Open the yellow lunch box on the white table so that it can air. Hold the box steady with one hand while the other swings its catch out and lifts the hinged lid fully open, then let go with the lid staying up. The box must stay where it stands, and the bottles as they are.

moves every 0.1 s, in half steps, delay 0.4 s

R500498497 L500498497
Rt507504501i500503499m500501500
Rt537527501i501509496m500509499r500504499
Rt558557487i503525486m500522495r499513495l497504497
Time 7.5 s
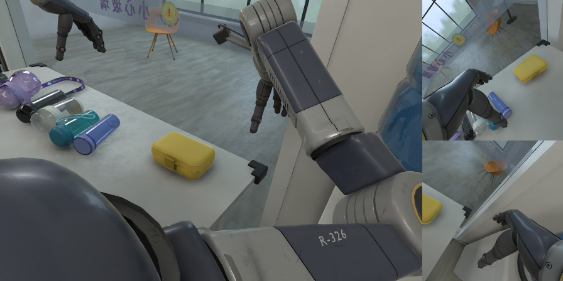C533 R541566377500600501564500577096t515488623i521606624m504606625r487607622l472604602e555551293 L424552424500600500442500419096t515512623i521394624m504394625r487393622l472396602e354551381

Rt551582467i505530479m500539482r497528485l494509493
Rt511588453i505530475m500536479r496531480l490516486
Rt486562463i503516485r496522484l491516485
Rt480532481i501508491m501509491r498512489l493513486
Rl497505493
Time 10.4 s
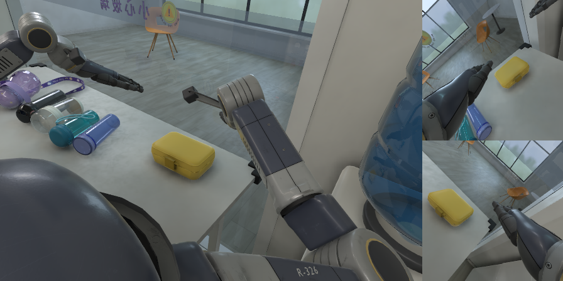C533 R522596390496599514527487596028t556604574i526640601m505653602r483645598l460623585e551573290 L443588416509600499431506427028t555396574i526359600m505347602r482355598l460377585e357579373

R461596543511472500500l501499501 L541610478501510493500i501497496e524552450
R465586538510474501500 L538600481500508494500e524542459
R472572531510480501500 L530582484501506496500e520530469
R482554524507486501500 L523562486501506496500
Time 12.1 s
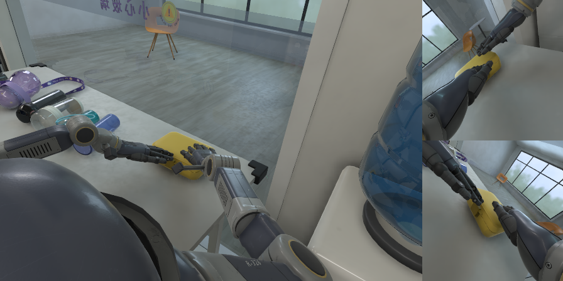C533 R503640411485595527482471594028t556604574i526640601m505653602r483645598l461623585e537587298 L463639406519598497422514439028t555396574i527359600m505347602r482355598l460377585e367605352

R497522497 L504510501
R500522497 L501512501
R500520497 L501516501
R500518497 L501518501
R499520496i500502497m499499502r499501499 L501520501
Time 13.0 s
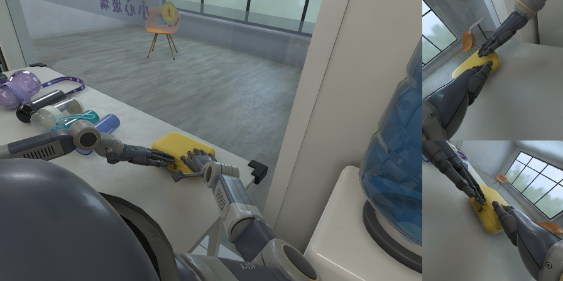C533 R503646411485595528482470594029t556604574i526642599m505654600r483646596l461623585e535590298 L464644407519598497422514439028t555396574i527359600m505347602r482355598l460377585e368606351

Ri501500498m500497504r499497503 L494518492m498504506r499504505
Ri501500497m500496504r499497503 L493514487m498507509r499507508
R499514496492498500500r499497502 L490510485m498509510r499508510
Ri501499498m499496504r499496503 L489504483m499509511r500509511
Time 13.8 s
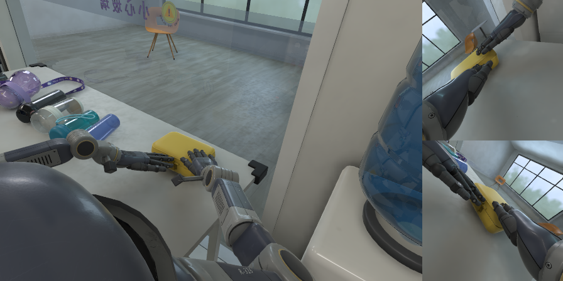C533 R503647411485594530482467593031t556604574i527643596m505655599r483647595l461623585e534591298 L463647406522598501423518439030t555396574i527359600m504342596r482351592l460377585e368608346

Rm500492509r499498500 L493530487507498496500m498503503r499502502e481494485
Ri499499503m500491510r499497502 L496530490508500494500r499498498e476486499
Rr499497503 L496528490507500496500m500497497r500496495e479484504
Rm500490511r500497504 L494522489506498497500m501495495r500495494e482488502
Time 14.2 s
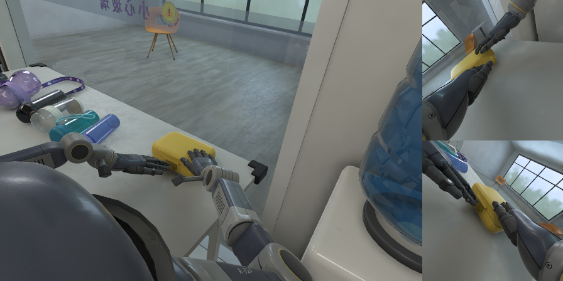C533 R503647411485594530482467593032t556604574i527644594m504656598r482648593l461623585e534591298 L461648402522597502423519439026t555396574i527359600m505351606r483359602l460377585e366609341

Rm500490511r500497505 L493514490504498499500m501497497e486492497
Rm500489512 L496506493m501497497
Rr500496505
Rm500489512r501496505
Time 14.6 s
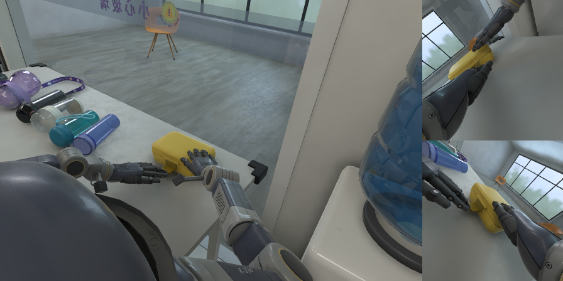C533 R503647411484594530482467593032t556604574i527645596m504656599r481646592l461623585e534591298 L460655401526596508424526440025t555396574i527359600m503352608r482359601l460377585e362606339

Rm500489512r501496505 Lm500499499
Rm500489512r501496506 L501496499
Ri500501498m500489511 L504488504501500499500e494492514
Rm500488511 L507482513504500496500e492488526
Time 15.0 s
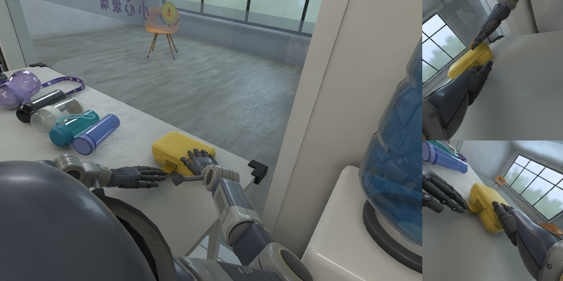C533 R503647411484594530482467593031t555604574i527644597m504655600r482646595l461623585e534591298 L459657399526596510425527440028t555396574i527359600m504347602r482356598l460377585e360605339

Ri500501499r500495506 L512492523506502497500
R497514494i500499501m499489511 L519506530506500497500
R497504494m499489511 L520514528507500496500
R497492494r500495506 L516516524507500496500
R497482494r501496505 L510510518
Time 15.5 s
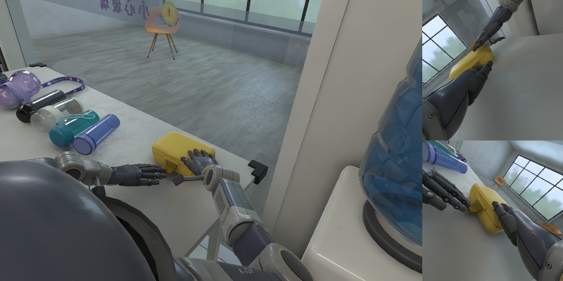C533 R503646411484594531482467593030t555604574i527644596m505654601r482646596l461623585e534591298 L460654401528595511425529441028t555396574i527359600m504347602r482356597l460377585e359604341

R499474493 L507502510
R501476479r501501499e518486490 L503494503
R507482462r500503496e522494472 L501492499
R509492439m500507493r499504496 L500490497503500500500
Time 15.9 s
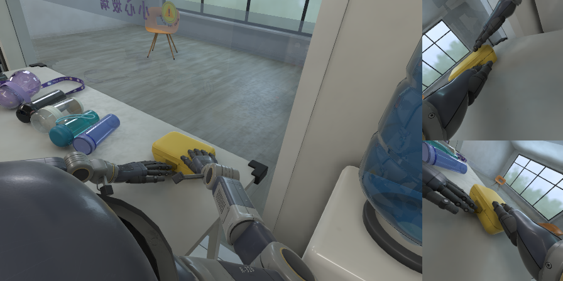C533 R503645411484594530482468593028t555604574i527643597m504651604r482643599l461623585e535591298 L464657407530594515425533442028t555396574i527359600m504347602r482356597l460377585e362605346

R509502422m500509491 L499488499
R508510421m500509491 L499484499501500499500
R505516429 L500480500
R502526452e500516458 L499478501501500499500m500499499
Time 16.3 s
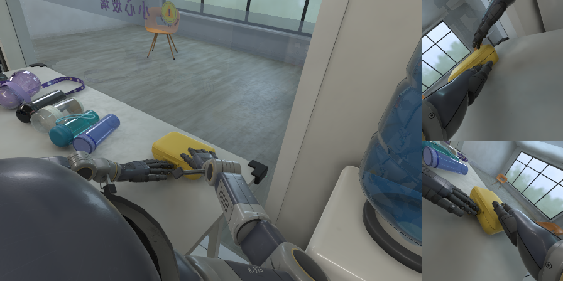C533 R503641407485595527481470594024t555604574i527643597m504643612r483642601l461623585e538589295 L465657409530594516426534442028t555396574i527359600m504347602r482356597l460377585e363605347

R500534477e498508484 L500476503
R500534500e496502507 L501476504501498499500
R497528514e493500521 L504478504
R492516531e493494538 L503482503501500499500
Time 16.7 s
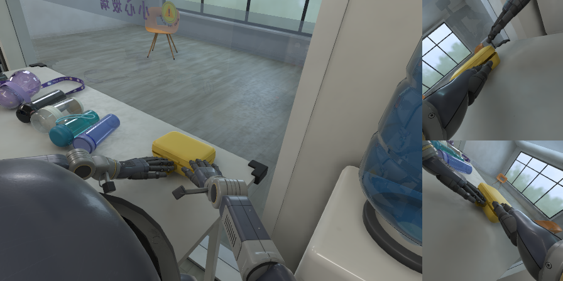C533 R505643391485595527482470594029t555604574i527643597m504653602r482645598l461623585e540595279 L465653409531594517426535443028t555396574i527359600m504347603r482356597l460377585e363605347

R489508543e492488551 L501484501501500499500
R488504544e491488552 L501488501501498499500
R490504538e490490544 L501490501
R493512524e489496528 L503490500501498499500
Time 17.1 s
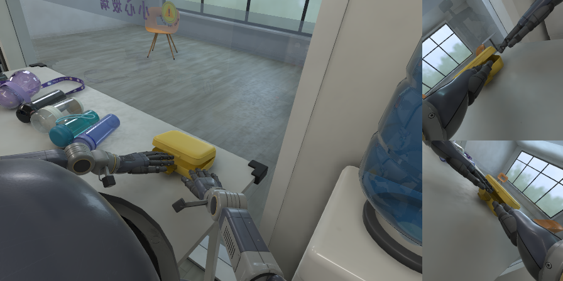C533 R505650390484595526481471594029t555604574i527643597m504653602r482645598l461623585e539596278 L466649410531593518426536443028t555396574i527359600m505347602r482356597l460377585e363605347

R497520511e490500518 L503488500
R500520503e492502509 L503486503501498499500
R501516499500502500500r500497503e494502506 L504482504501496499500
Rr500496503 L509476506501496499500
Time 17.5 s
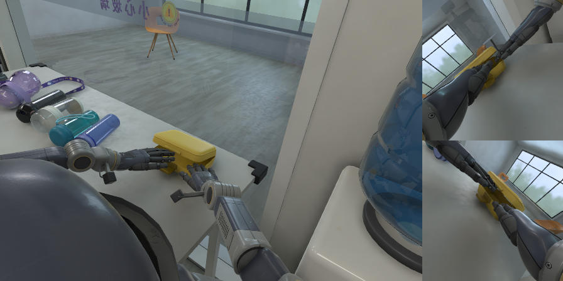C533 R503652399484595526481471594029t555604574i527643597m504653602r482645598l461623585e538594289 L466646411532593519427537442028t555396574i527359600m505347602r482356597l460377585e363605347

R500508494r499497503 L511472508503494500500
Rr498498502 L514470514504494499500e532522490
L517466517503492497500m499499499
L519464518503492497500
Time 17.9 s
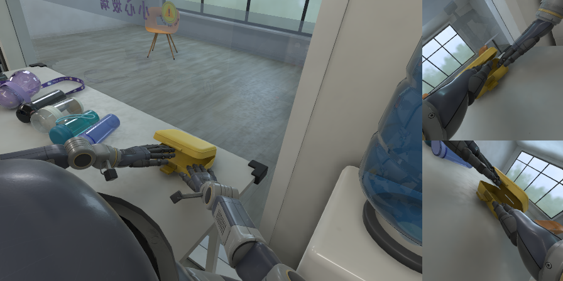C533 R502655402485595527482470594030t555604574i527644596m504653602r483647595l461623585e536594291 L467643412533592520429538441028t555396574i527359600m505347602r482356597l460377585e364606346

L520462522504492499500
Ri501498502r497497504 L523464528506492497500m500501500
Rr497496504 L524468529504492496500
Ri501498503r497495505 L526474531503492497500
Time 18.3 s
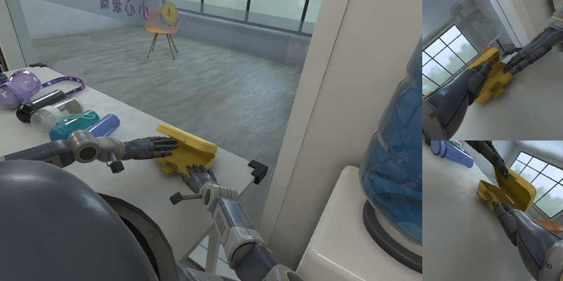C533 R502655402485595528482470594030t555604574i526644595m504653602r484647595l461623585e536594291 L470637415533592523432540439028t555396574i527359600m504347602r482356597l460377585e371610345

Ri501498503r497495506 L526476534504490499500
Rr497496505 L527478535506490497500
Ri501498502 L529480537506492497500
Rr497495506 L530482538506492497500
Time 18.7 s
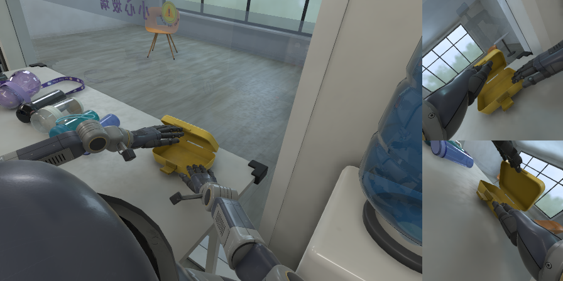C533 R502655402485595528482470594030t555604574i526644596m504653602r483647595l461623585e536594291 L475629421533590527436543436028t555396574i527359600m504347602r482356597l460377585e377611349

Rr497494506 L530486538504492499500
Ri501498502 L529490537504492499500
L527492535506492497500
R500506494r498495506 L524494532506492497500
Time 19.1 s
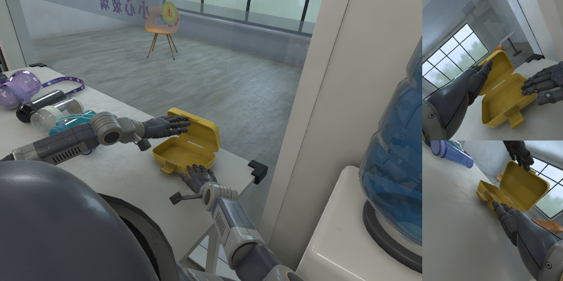C533 R502655402485595528482469593030t555604574i526644597m504653602r483646596l461623585e536594291 L481624430532589532441545433028t555396574i527359600m504347602r482356597l460377585e384610356

Rr498495506 L523496528m500500501
L517498522501496499500e516486521
L511500514501496499500
L506500506
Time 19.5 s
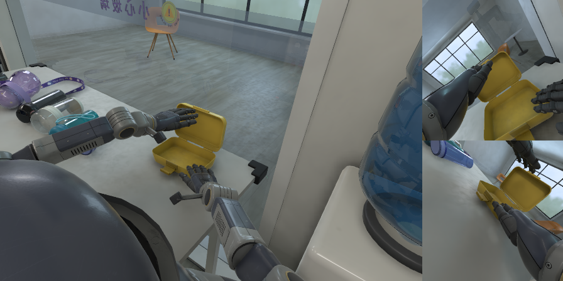C533 R502655402485595528482469593029t555604574i526643597m504653602r482645597l461623585e536594291 L487622439531588536446548431028t555396574i527359600m504347602r482356597l460377585e391608363

Ri502499501
Lm500500499
hold
R500504494 L497498497
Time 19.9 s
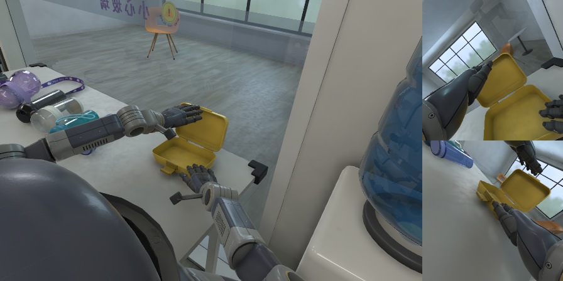C533 R503655402485595528482469593029t555604574i526643597m504653602r482645597l461623585e536594291 L491622444531587539449549430028t555396574i527359600m504347602r482356597l460377585e395605367

R499494496i501500501 L487494487m500499500
R500482497 L476492473499500501500
R500468497 L460492458497500503500
R500456492i499500500r500497503 L447494445496500504500
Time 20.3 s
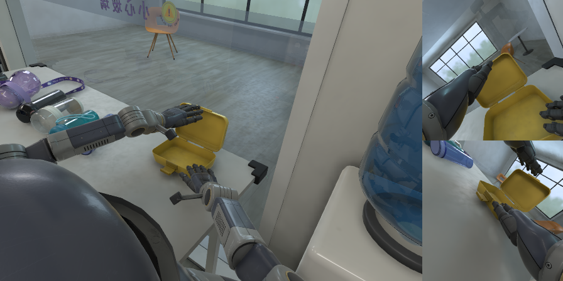C533 R503655402485595528482469593029t555604574i527643597m504653602r482645597l461623585e536594291 L491622444531587539449550430028t555396574i527359600m504347602r482356597l460377585e395605367

R503450475i499500499r501503497 L437494435496500504500e463526438
R508452458r502505495 L432494427494500503500e464526425
R512454439i499500500 L430494426493500504500
R514456426i500499500r501502497 L433496428494500506500
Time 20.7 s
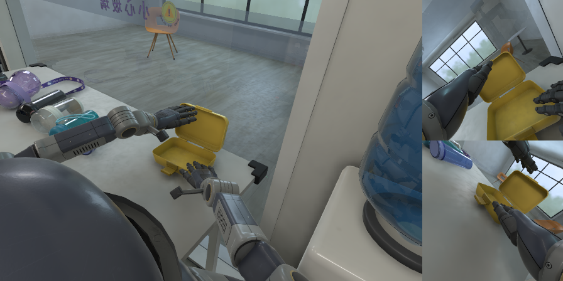C533 R503650402485595527482471594029t555604574i528643598m504653602r480640603l461623585e537594290 L485621438530588538449548429028t555396574i527359600m504346602r482356597l460377585e391608362

R516460423e522498426 L440496438494502506500
R516466423 L449498447493502504500e547522398
R512474436i500505494 L461500459e604516389
R508482455 L476496473497500503500e624504406
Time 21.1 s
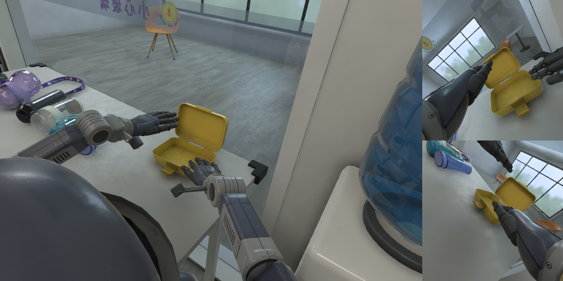C533 R505640391485595527482471594028t555604574i526641601m504653602r482645598l461623585e541594281 L470620423528589535448545427028t555396574i527359600m504346602r482356597l460377585e384615345

R505492474 L487498485e579496448
hold
R496500499i500499500
hold
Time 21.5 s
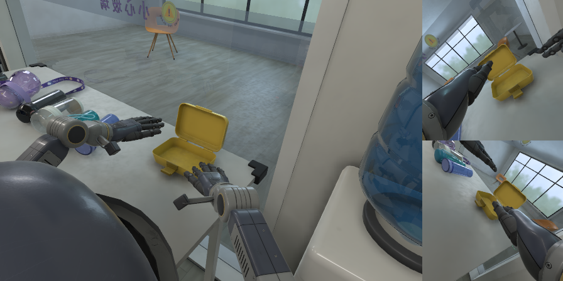C533 R508633377485595527482470594027t555604574i526639602m504653602r482645597l461623585e544594265 L460618413526591533447542426028t555396574i527359600m504346602r482356597l460377585e397620320

Ri501503496
hold
L497500497
R500498497
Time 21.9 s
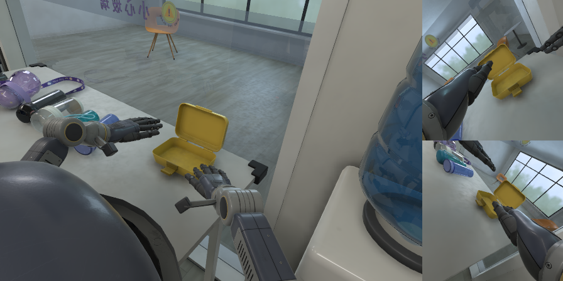C533 R508633375484595527482471594027t555604574i526639602m504653602r482645597l461623585e544594262 L460619412525591532446541426028t555396574i527359600m504346602r482356597l460377585e407619313

hold
hold
hold
hold
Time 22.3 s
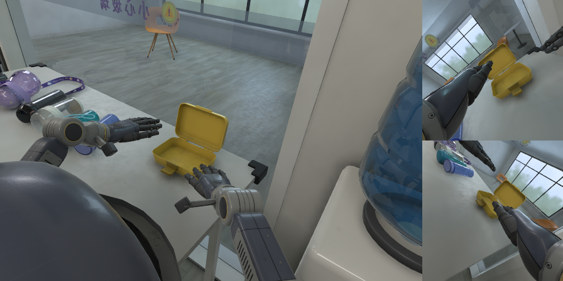C533 R508633375484595526482471594028t555604574i527640601m504653602r482645597l461623585e544594262 L459619412525591532446541426028t555396574i527359600m504346602r482356597l460377585e407619313

hold
hold
hold
hold
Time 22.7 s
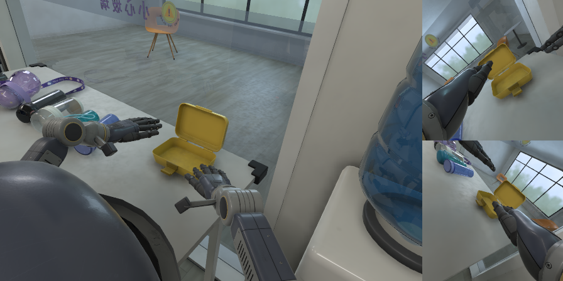C533 R509632375484595526482471594028t555604574i527641601m504653602r482645597l461623585e544593262 L459619412525591532446541426028t555396574i527359600m504346602r482356597l460377585e407619313

hold
hold
hold
hold
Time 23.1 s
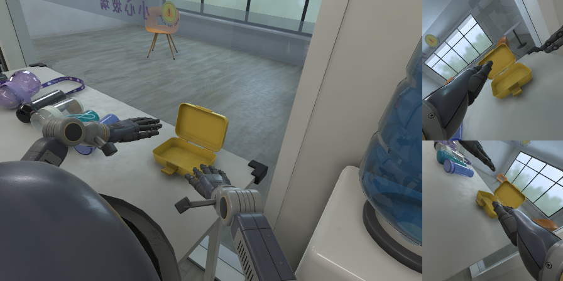C533 R509632375484595526482471594028t555604574i527641601m504653602r482645597l461623585e544593262 L459619412525591532446540426028t555396574i527359600m504346602r482356597l460377585e407619313

done
